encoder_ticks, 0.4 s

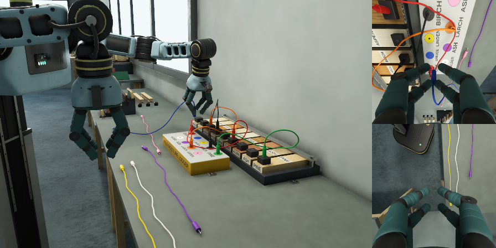R joints 83 76 -79 103 94 -95 3, 443 -365 227, -4 8 -100, 91 42 0, 14, tips 19 -15 131, 19 15 131, -19 15 131, -19 -15 131. L joints 75 34 -75 76 72 -107 70, 529 235 165, -14 21 -97, -86 -50 2, 14, tips 19 15 131, 19 -15 131, -19 -10 131, -19 8 130. Torso joints 739. Base. Camera 692 -868 419, -17 95 -27, 98 18 -2
2998,2908,1152,3220,3122,967,2078,14,19,-15,131,19,15,131,-19,15,131,-19,-15,131,2896,2430,1199,2913,2864,827,2841,14,19,15,131,19,-15,131,-19,-10,131,-19,8,130,739,0,0,2048

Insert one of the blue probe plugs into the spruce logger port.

2998,2908,1152,3220,3123,967,2077,14,19,-15,132,19,15,131,-19,16,131,-19,-16,131,2874,2371,1132,2799,2821,891,2806,13,19,15,132,19,-15,131,-22,0,127,-20,-1,126,739,0,0,2048
